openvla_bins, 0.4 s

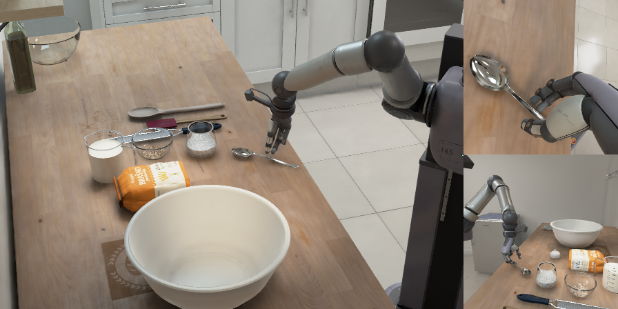R 101 -15 2017, -30 95 12, 31 -3 95, 20, tips 12 23 105, 20 56 105, 5 55 105, -9 34 55. Camera 2038, -1 -84 -55

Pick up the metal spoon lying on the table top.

128 134 132 128 128 128 63 128 128 128 128 128 128 128 128 128 128 128 128
